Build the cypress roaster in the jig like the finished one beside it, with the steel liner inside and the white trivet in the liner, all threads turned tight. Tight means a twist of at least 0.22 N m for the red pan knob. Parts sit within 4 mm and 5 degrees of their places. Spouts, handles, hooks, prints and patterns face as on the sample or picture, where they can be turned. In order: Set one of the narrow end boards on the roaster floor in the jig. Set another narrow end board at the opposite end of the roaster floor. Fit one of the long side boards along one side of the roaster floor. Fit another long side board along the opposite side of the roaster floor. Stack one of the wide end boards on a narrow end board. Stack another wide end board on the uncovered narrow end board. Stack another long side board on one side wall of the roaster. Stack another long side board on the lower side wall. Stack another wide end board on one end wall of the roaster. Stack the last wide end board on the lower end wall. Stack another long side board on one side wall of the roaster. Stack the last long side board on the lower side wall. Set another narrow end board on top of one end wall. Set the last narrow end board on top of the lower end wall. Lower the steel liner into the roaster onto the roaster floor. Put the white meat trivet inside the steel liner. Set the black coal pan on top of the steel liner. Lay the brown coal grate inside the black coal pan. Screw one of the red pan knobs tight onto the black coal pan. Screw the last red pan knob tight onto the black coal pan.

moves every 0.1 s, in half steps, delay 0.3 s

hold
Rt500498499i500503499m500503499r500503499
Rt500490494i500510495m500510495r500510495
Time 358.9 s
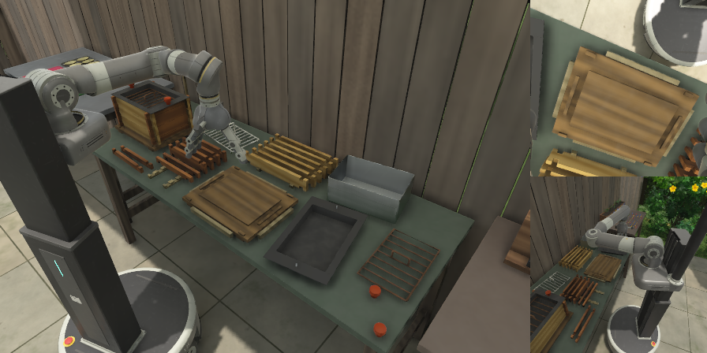C536 R454667511500600500407500538152t500408676i530590678m500590678r470590678e398618590

Rt500481487i500520488m500520488r500520488
Rt500476482i500523484m500523484r500523484
Rt500481485i500519487m500519487r500519487
Rt500488490
hold
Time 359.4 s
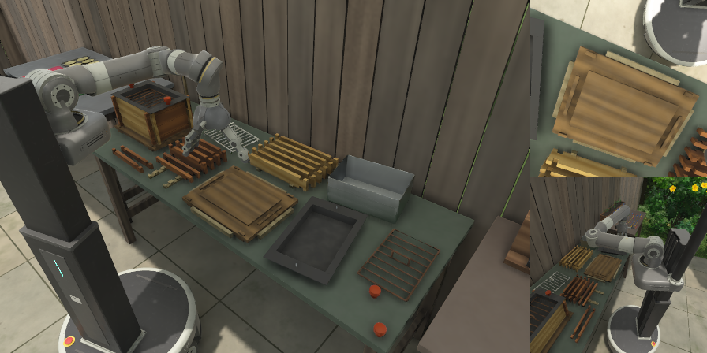C536 R454667511500600500407500538152t500392666i530608668m500608668r470608668e398618590

hold
Ri500500499m500500499r500500499
R500504500
R500516500e500516500
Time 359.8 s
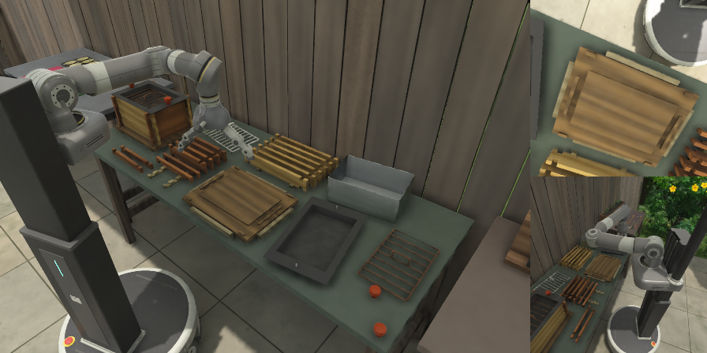C536 R454667511500600500407500538152t500380656i530618660m500618660r470618660e398618590

R500530500e500530500
R500542500e500542500
R500550500e500550500
R500550500e500550500
R500546500e500544500
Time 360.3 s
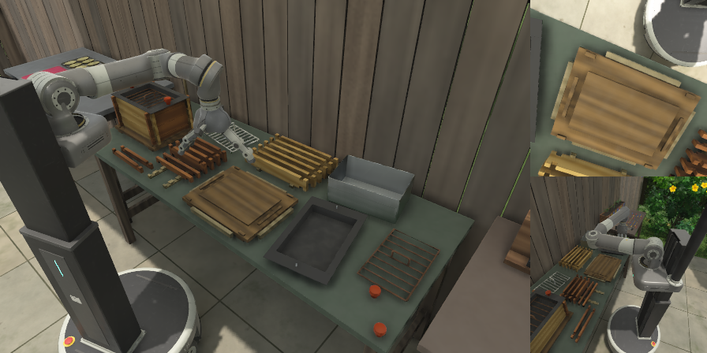C536 R454672511500600500407500538152t500380656i530617661m500617661r470617661e398624590

R500542500e500542500
R500542500e500542500
R500540500e500542500
R498540501e500540500
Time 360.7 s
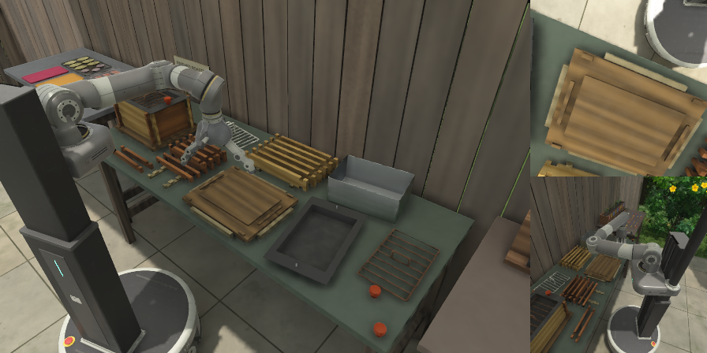C536 R454684511500600500407500538152t500380656i530617661m500617661r470617661e398635590

R500538500e500538500
R500532500e500532500
R500518500e502522499
Re502510499
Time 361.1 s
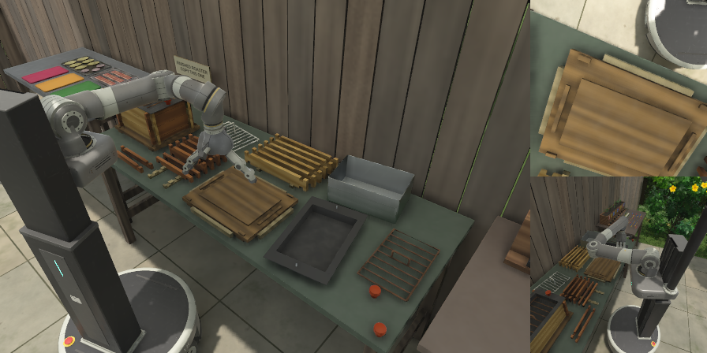C536 R454692511500600500407500538152t500380656i530617661m500617661r470617661e398644590

hold
hold
hold
hold
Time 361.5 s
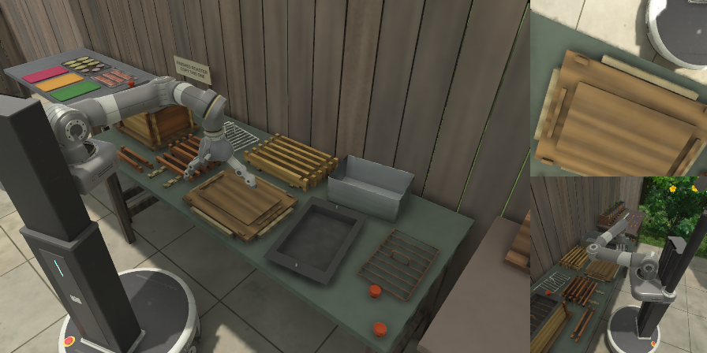C536 R454695511500600500407500538152t500380656i530617661m500617661r470617661e398647590

R496496504500484500500t500509507i500492505m500492505r500492505
R488490511500466500500t500513511i500487509m500487509r500487509
R473490527500448500500t500512510i500488508m500488508r500488508
R460498545500434500500t500511509i500490507m500490507r500490507
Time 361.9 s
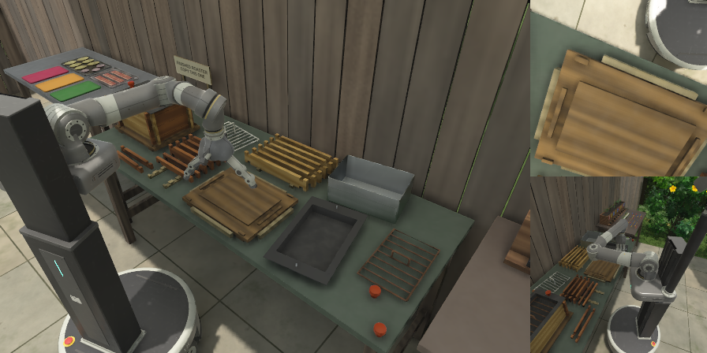C536 R454695512500600500406500533152t500382657i530616662m500616662r470616662e398646590

R446506561500430500500t500512509i500487509m500487509r500487509
R437512570500436500500t500513508i500488508m500488508r500488508
R431518573498444501500t500516507i500486506m500486506r500486506
R430522574498448501500t500515504i500485503m500485503r500485503e393502545
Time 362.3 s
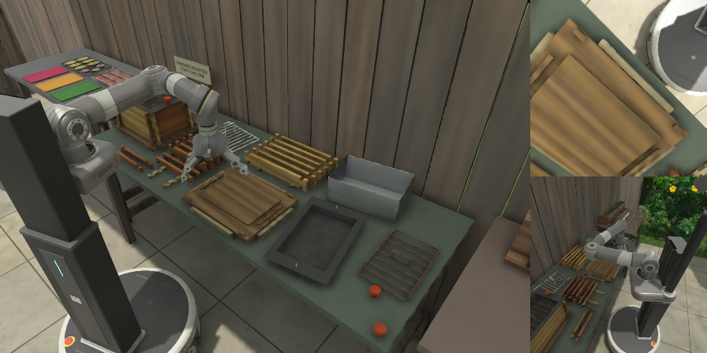C536 R444694523501600500402501481152t500397670i530599674m500599674r470599674e386637599

R432522574501446502500t500508502i500488501m500488501r500488501e392500539
R432524574501440502500t500499501i500488500m500488500r500488500
R431524573501434502500t500494500i500489500m500489500r500489500
R431524573501432502500t500501500i500489500m500489500r500489500
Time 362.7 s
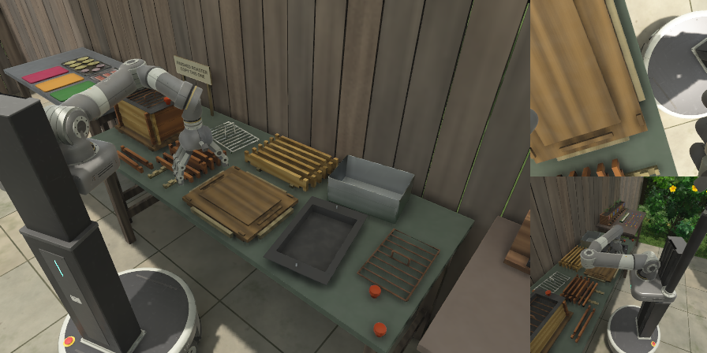C536 R431699537501600500415501447146t500413676i530582678m500582678r470582678e362636609

R433524572499430503500t500512500i500489500m500489500r500489500
R433522572501430502500i500489500m500489500r500489500
R431522573501430502500t500511499i500489500m500489500r500489500e379492491
R431524573500430500500t500511499i500488500m500488500r500488500e379500482
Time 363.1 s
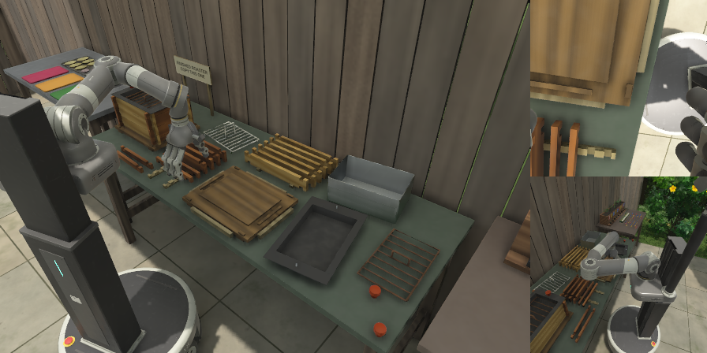C536 R415704553500600500453500412132t500413677i530568678m500568678r470568678e336633612

R431524573500428500500t500512500i500488500m500488500r500488500e388496473
R430524571501430502500t500513500i500488500m500488500r500488500e393494469
R430524571501430502500t500513500i500488500m500488500r500488500
R430524571501430502500t500513500i500488500m500488500r500488500
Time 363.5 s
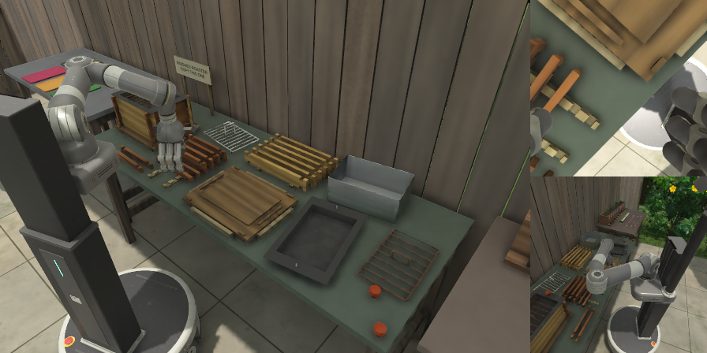C536 R400709569501600499507499400104t500427676i530554678m500554678r470554678e309632608

R430524571501430502500t500513500i500488500m500488500r500488500
R431522573501430502500t500512500i500488500m500488500r500488500
R430522571500430500500t500511500i500488500m500488500r500488500e428496451
R430524571502430499500t500511500i500487500m500487500r500487500e433504451
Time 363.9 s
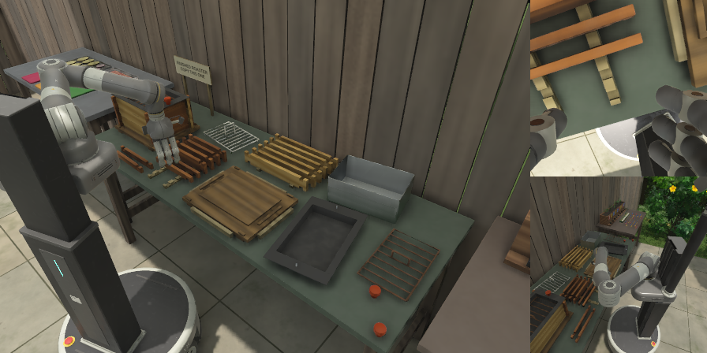C536 R383715587500600499563499422071t500443676i530538678m500538678r470538678e288630599

R430524571503430501500t500512500i500489500m500489500r500489500e444500456
R430524571501432502500t500512500i500494500m500494500r500494500e450496458
R430524569501434502500t500512500i500497500m500497500r500497500e458498461
R430522569501438502500t500513500
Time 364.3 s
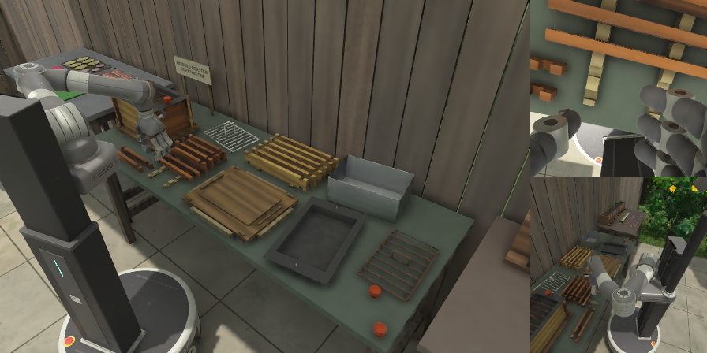C536 R367721603500600500594500466044t500456676i530523678m500523678r470523678e273630589

R429524572501446502500t500513500
R430526571502450499500t500503499i500498499m500498499r500498499
R431528568502446499500t500509497i500494498m500494498r500494498e477514476
R433530567501440502500t500503500i500499500m500499500r500499500e483512484
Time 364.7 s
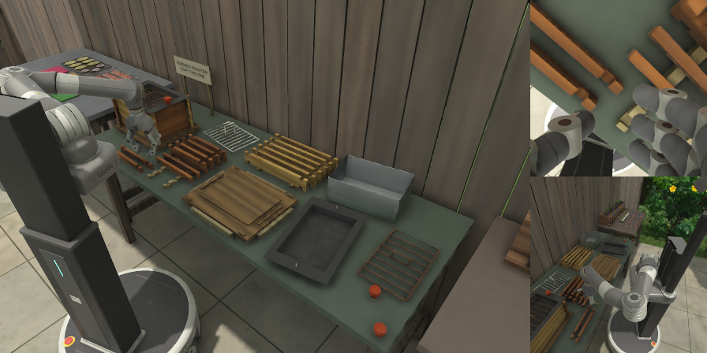C536 R352726619500600499599500511028t500471676i530522678m500522678r470522678e265630581

R442532558501434502500t500508498i500498499m500498499r500498499e496506496
R456532547501432502500t500513496i500495498m500495498r500495498e496502497
R470526529503444501500t500500501i500502500m500502500r500502500
R485520514502462499500t500498502i500504501m500504501r500504501
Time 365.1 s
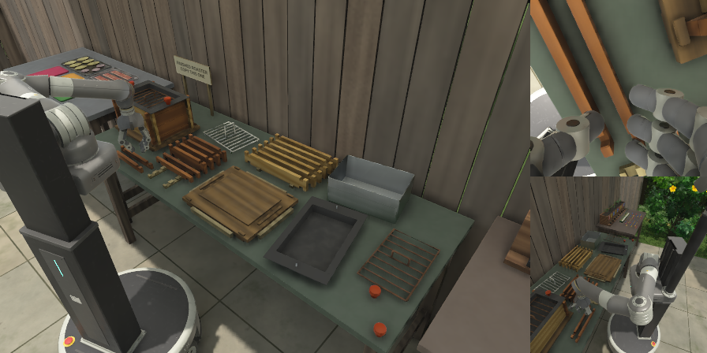C536 R339732631500600499586500550021t500475675i530519677m500519677r470519677e262632578

R496510504500482500500i500505502m500505502r500505502
Rt500498501
R502500499501500502500
hold
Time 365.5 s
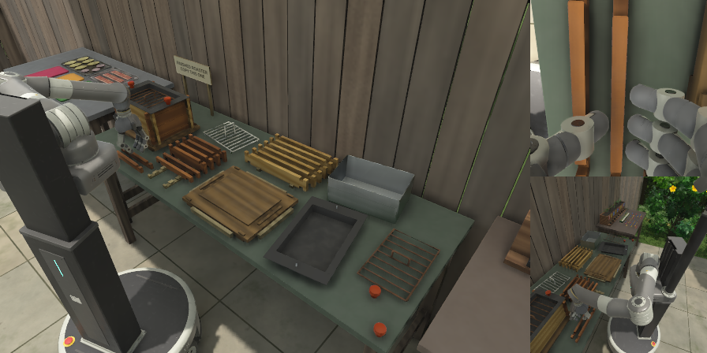C536 R335737635500600499567500574020t500477676i530521678m500521678r470521678e262633578

hold
R496514502
R495530503
R498536501
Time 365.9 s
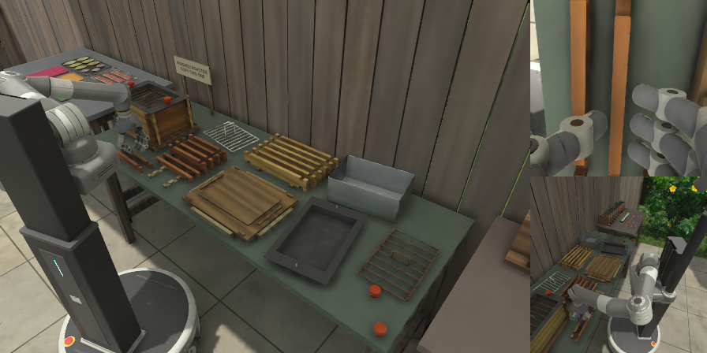C536 R335737635500600500567500574021t500477676i530521678m500521678r470521678e263632578

R500532500
R500518500e496522497
R500506500e496516497
Re499502498
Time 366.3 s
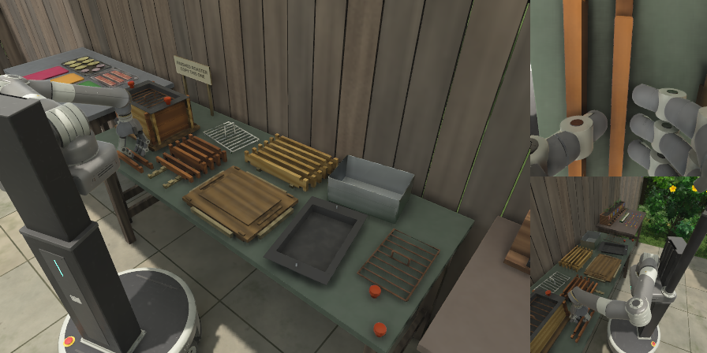C536 R334744636500600500567501574021t500477676i530521678m500521678r470521678e263636579

hold
hold
Rt500504500i500496500m500496500r500496500
Ri500495500m500495500r500495500
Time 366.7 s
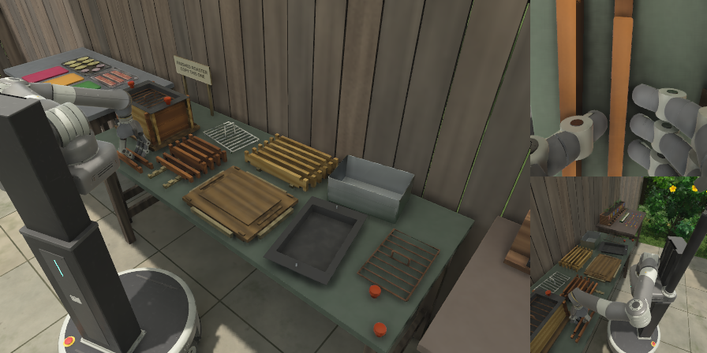C536 R334744636500600500567500574021t500477676i530521678m500521678r470521678e263639579

Rt500505500i500495500m500495500r500495500
Rt500505500i500495500m500495500r500495500
Rt500499500i500495500m500495500r500495500
Rt500505498i500497499m500497499r500497499
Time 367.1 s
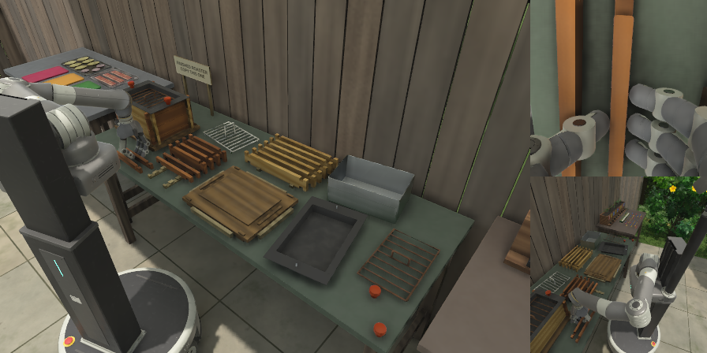C536 R334744636500600500567500574013t500480676i530517678m500517678r470517678e263638579

Rt500516493i500493497m500493497r500493497
Rt500527487i500489494m500489494r500489494
Rt500528486i500487494m500487494r500487494
Ri500485494m500485494r500485494
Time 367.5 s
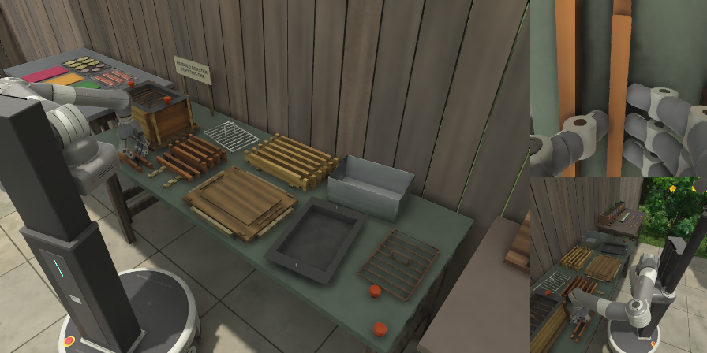C536 R334744636500600500567500574010t500481675i530515678m500515678r470515678e263638579

R500500500
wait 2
R500480500
R504458498
R512438492500506500500
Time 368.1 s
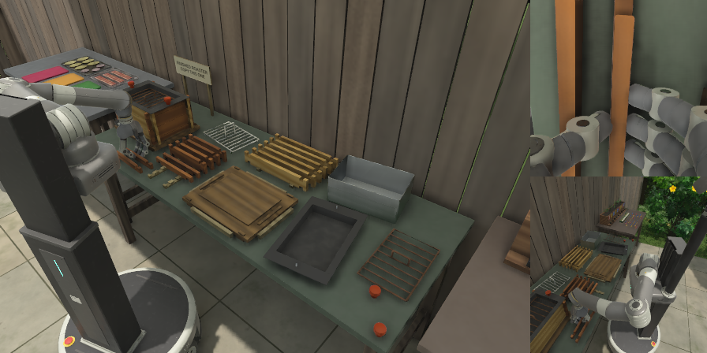C536 R334744636500600500567500574009t500483675i530515678m500515678r470515678e263638579

R524430481500514500500e499458494
R547434465499522498500
R570448452499528498500
R583466443500528500500e529476526
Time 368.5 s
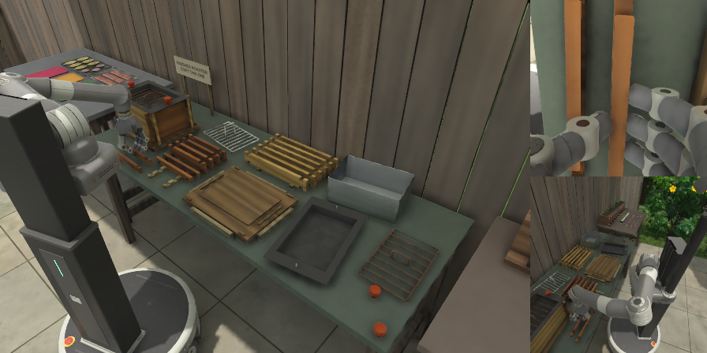C536 R337732634500600500570500571009t500483675i530515678m500515678r470515678e262630578

R588478438500526500500e534486532
R588488438500524500500e542490539
R589494437499520498500e549496545
R589500437499520498500e552498545
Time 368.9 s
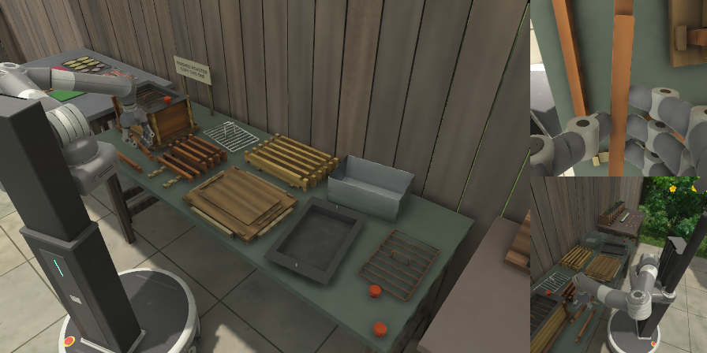C536 R354724622500600501584499555009t500483675i530515678m500515678r470515678e268624582

R588500438499524498500e560504548
R588500438499524498500e565504548
R589500437499524498500e576504549
R588500435500524500500e585506549
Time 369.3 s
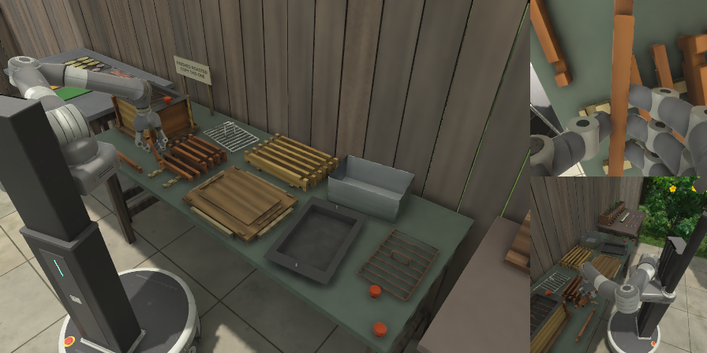C536 R373723608501600501592499540009t500483675i530515678m500515678r470515678e280623592

R588500435499524498500
R589500437499524498500
R588500438499524498500e598508536
R588498438499524498500e602512529
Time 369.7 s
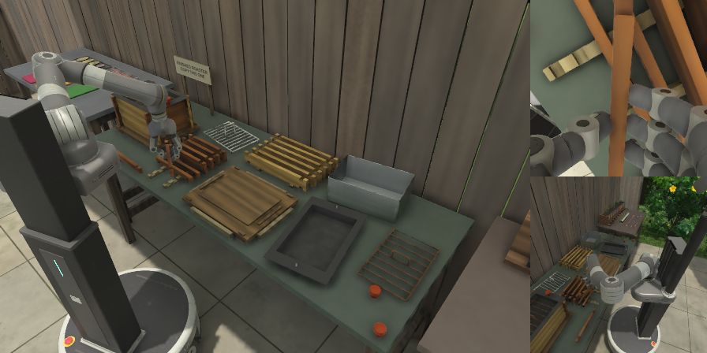C536 R393723594501600500597499523009t500483675i530515678m500515678r470515678e298624603

R588498438499524498500e604512524
R588500438499524498500e607510518
R588500438499524498500e608512510
R587500436499524498500e609514503
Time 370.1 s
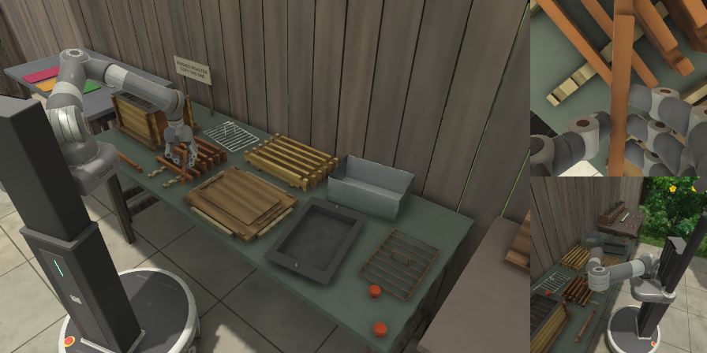C536 R410723582501600500600499506009t500483675i530515678m500515678r470515678e322625610

R587500436501522497500e610518496
R589500437501522497500t500525488
R589500437499524498500
R588498438499524498500e602516476
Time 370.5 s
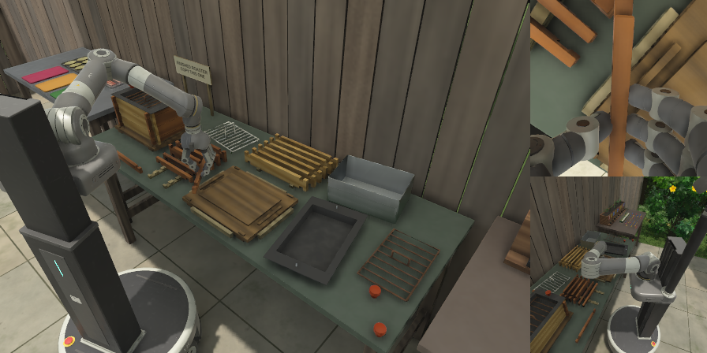C536 R429723568501600500599499488009t500483675i530515678m500515678r470515678e347628611

R588498438499524498500e597520471
R588498438499524498500e595522466
R588500438501522497500e592518460
R587502436501520497500e589518455
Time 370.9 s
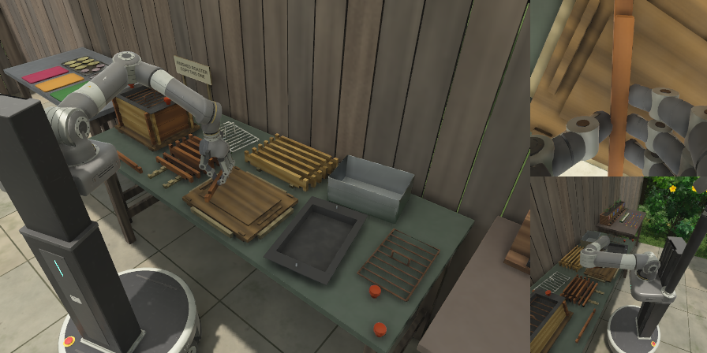C536 R451724552501600499595498468009t500483675i530515678m500515678r470515678e370631606

R588502438499518498500e587520450
R588506438498518496500e582522445
R588510438498520496500e577528443
R582520441501526497500e571538442
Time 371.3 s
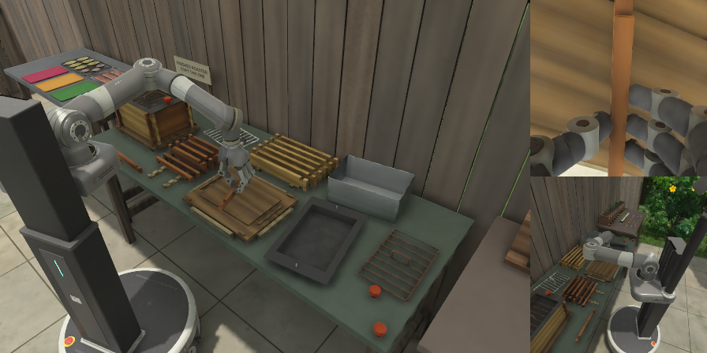C536 R471724538501600499589498454009t500483675i530515678m500515678r470515678e391635596

R573532450501528497500
R550540466498522496500
R528534484500512496500
R509522496501506497500
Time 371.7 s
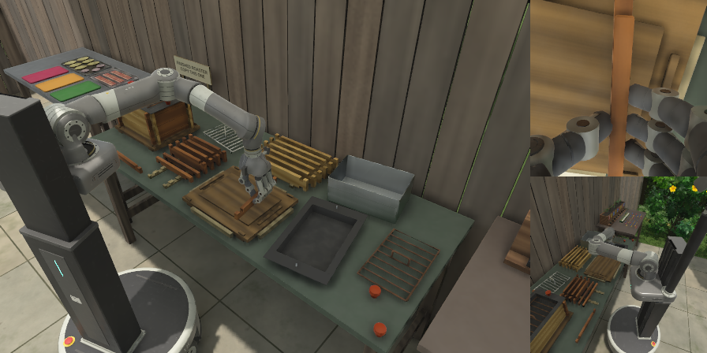C536 R487728526501600498580498440009t500483675i530515678m500515678r470515678e407643582

hold
R499500503
hold
hold
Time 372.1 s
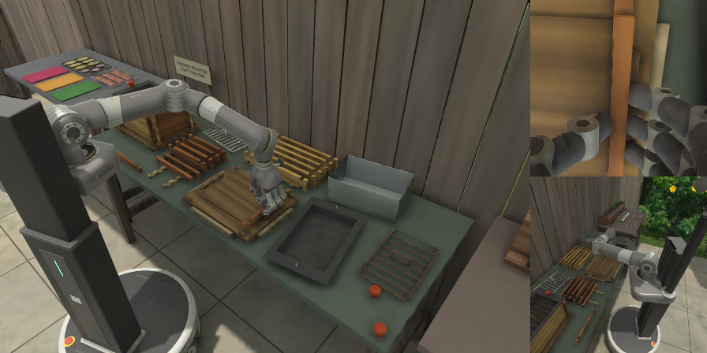C536 R492734523502600498574497433009t500483675i530515678m500515678r470515678e410646578

hold
R500502500499500498500
R499506498
R497508499
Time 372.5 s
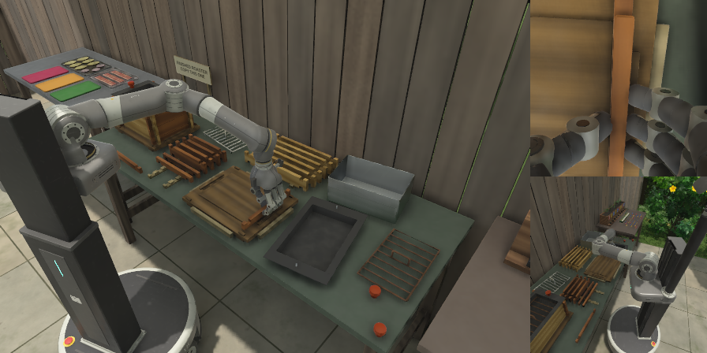C536 R492734523502600498574497433009t500483675i530515678m500515678r470515678e410647579

R499510498499500498500
R500510500
R498510501
R500510500
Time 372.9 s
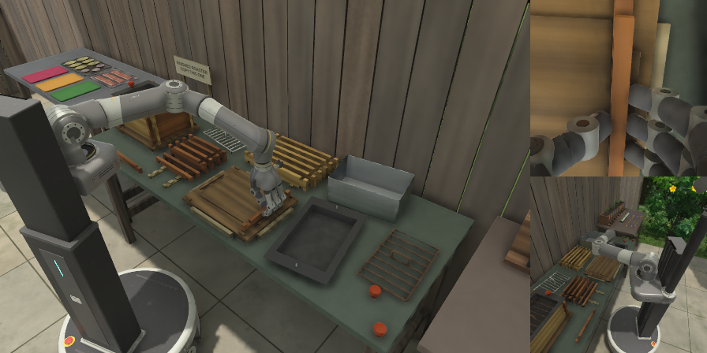C536 R492735523504600497574496433009t500483675i530515678m500515678r470515678e409648579

R500506500
hold
hold
R500502500t500521491i500487495m500487495r500487495
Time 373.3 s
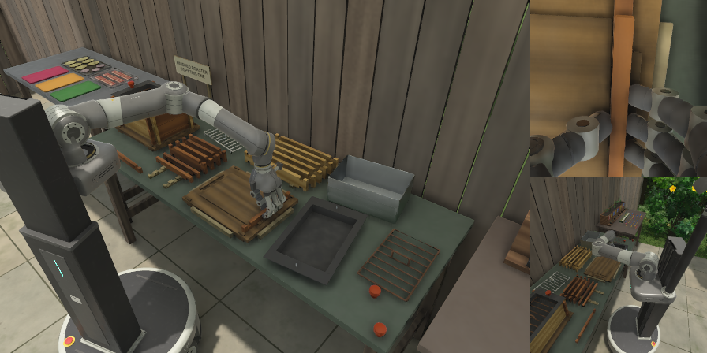C536 R492737523504600497574495433009t500483675i530515678m500515678r470515678e409649579

Rt500509497i500494498m500494498r500494498
Rt500499500i500501500m500501500r500501500
Rt500498500i500502500m500502500r500502500
Rt500497500i500503500m500503500r500503500
Ri500503500m500503500r500503500
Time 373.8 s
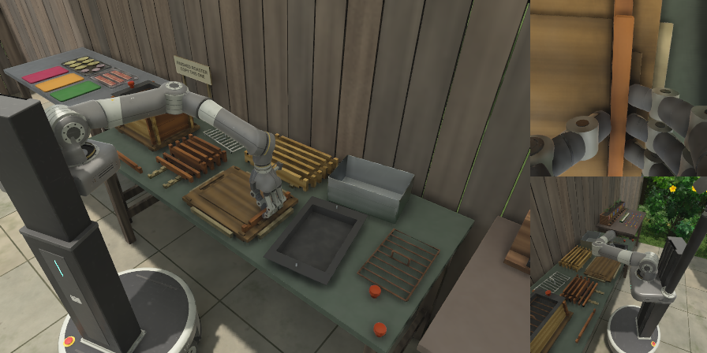C536 R492737523504600497574495433013t500481675i530517678m500517678r470517678e409649579

Rt500498500
Ri500503500m500503500r500503500
Ri500502500m500502500r500502500
hold
hold
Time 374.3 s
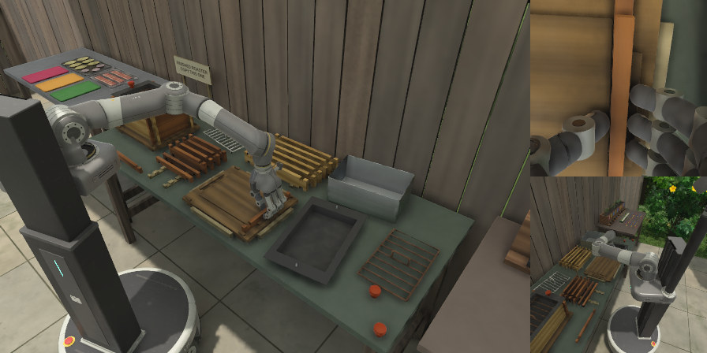C536 R492738523504600497574495433019t500478675i530520678m500520678r470520678e409649579

R500480500e497496504
R498462501500498500500
R487458506501492502500
R474466515501484502500t500499500
R449474532498478501500
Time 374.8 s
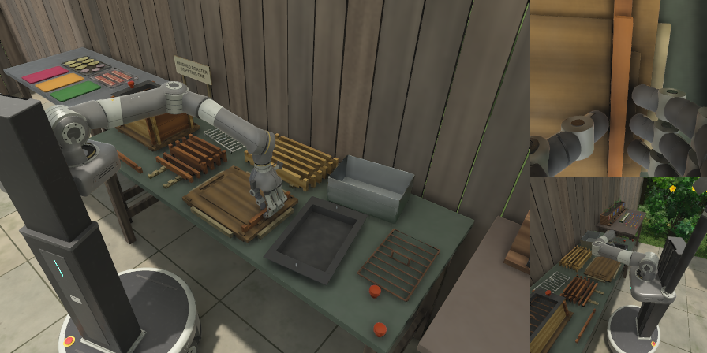C536 R492734523504600497575495434020t500478675i530521678m500521678r470521678e409647580

R426482548498476501500e438478560
R414490557501478502500
R413498555501480502500
R413502555499482503500e421482553
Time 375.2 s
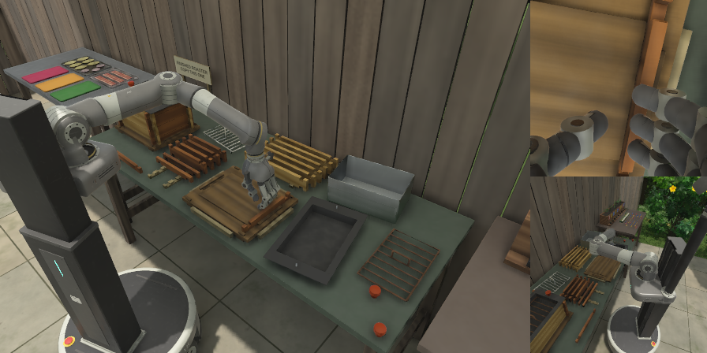C536 R481727529504600498584495446020t500477675i530521678m500521678r470521678e400640589

R412502556499484503500e414492552
R412502557499482503500e413490546
R413502555499480503500e412484540
R413504555501478502500e410482534
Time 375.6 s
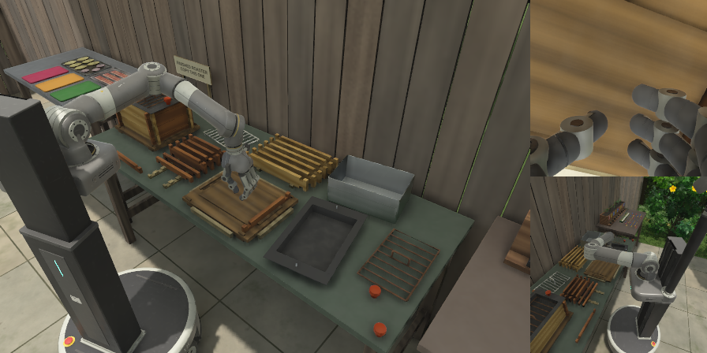C536 R462727542504600498591495458021t500477675i530521678m500521678r470521678e382637601

R412504557501478502500e407482529
R412504556500478504500e406482523
R413502555500476504500e402484518
R413502555501476502500e399488513
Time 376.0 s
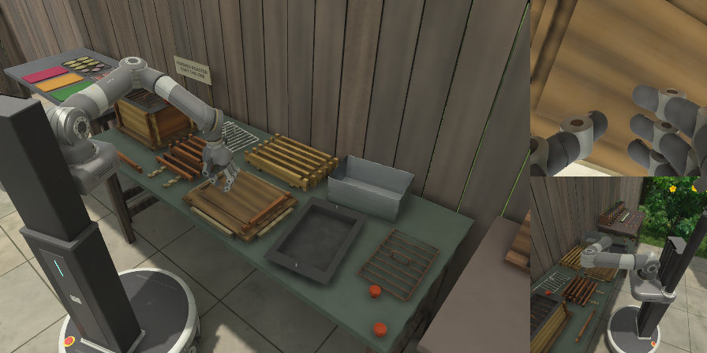C536 R440728556504600499597496475021t500477675i530521678m500521678r470521678e361633609

R414502557501478502500e394486508
R413504555499478503500e397488500
R413504555499478503500e394488493
R414504557501478502500e393488487
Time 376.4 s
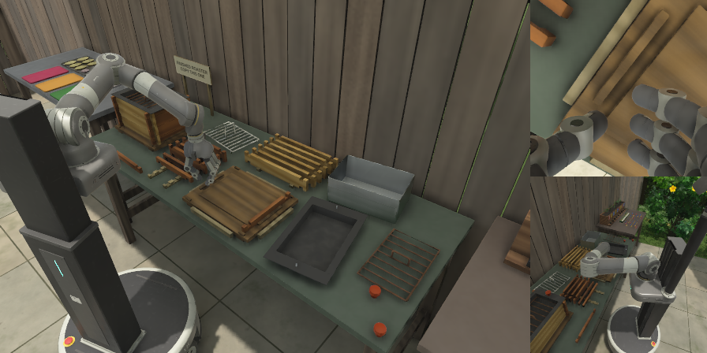C536 R424728566504600500600496491021t500477675i530521678m500521678r470521678e338631612

R413504555501478502500e398490480
R413502555501478502500e399488473
R413502555501478502500e398488466
R413502555499478503500e400492461
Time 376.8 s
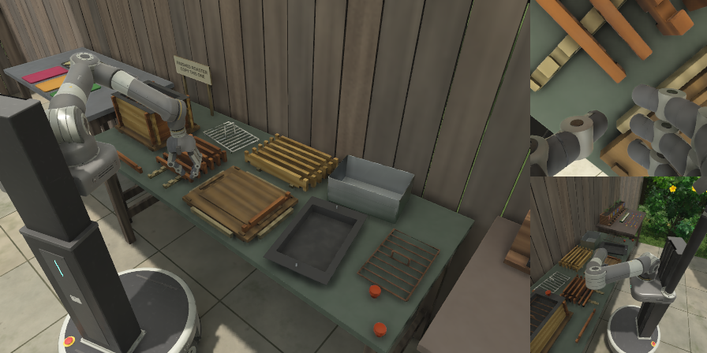C536 R404729578503600500600497508021t500477675i530521678m500521678r470521678e314629609

R414504557499476503500e409494456
R414504557501476502500e410494451
R413502555501478502500e418492447
R413502555499478503500e427492447
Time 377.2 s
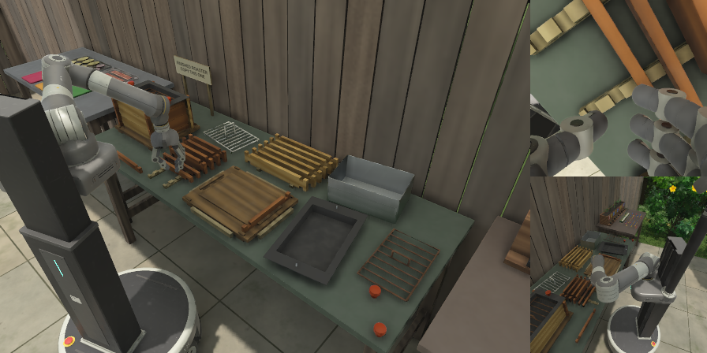C536 R385730591502600500597498525021t500477675i530521678m500521678r470521678e291627600

R413504555499478503500e433494446
R414504557501478502500e440496447
R413502555501478502500e444496447
R413504555501480502500e452500450
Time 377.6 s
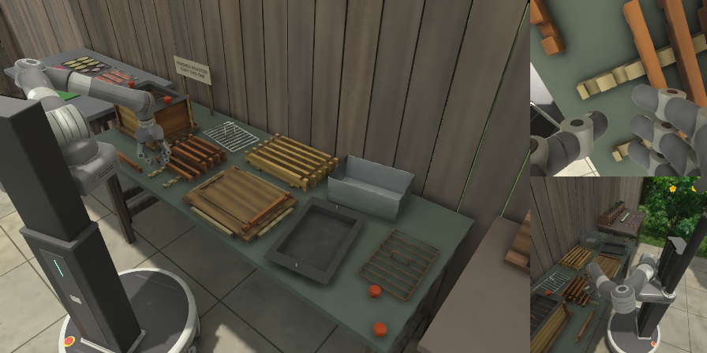C536 R366731603501600500591499541021t500477675i530521678m500521678r470521678e274626588

R413506555501484502500e455502451
R413506555501484502500e465504457
R413508555501482502500e469506462
R417514553501478502500e475508468
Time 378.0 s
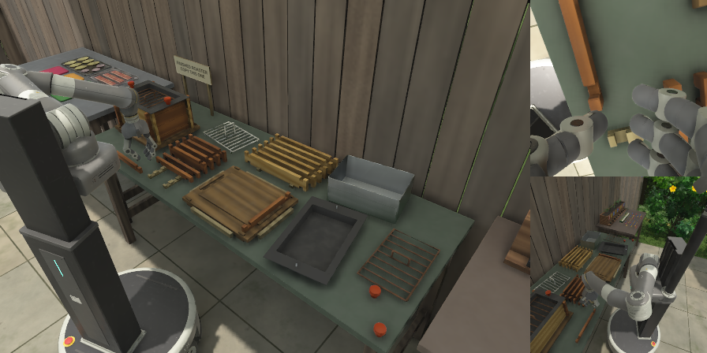C536 R347731615501600500584499555021t500477675i530521678m500521678r470521678e262626577

R426518548501476502500e482512478
R450520534498478501500
R473518518500484500500
R488512508501492502500
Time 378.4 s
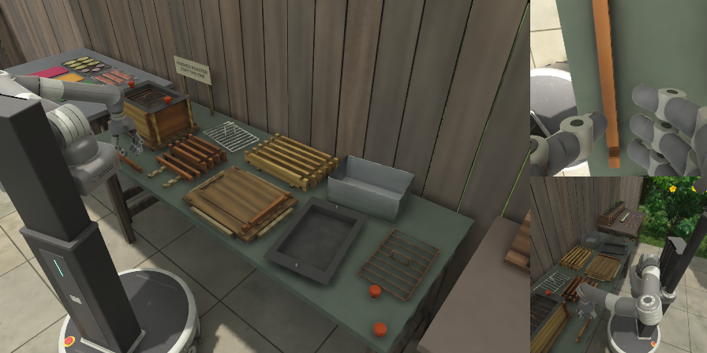C536 R327735628501600500573500569021t500477675i530521678m500521678r470521678e256629569

hold
hold
hold
hold
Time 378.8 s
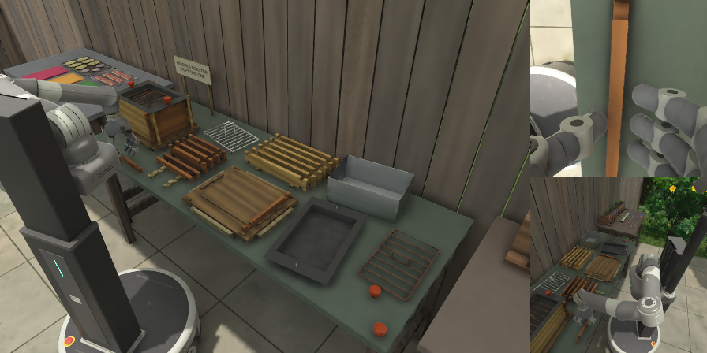C536 R324737630500600500569500573021t500477675i530521678m500521678r470521678e256630569

R498514496
R497528495
R498534496500502500500
R499532498
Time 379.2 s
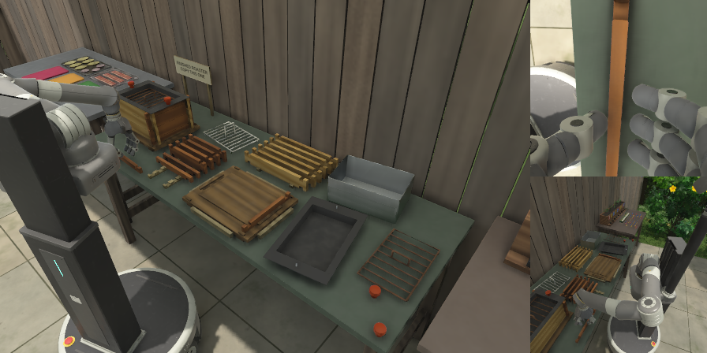C536 R324738629500600500569500573021t500477675i530521678m500521678r470521678e256631569

R500518500
hold
R502500499
hold
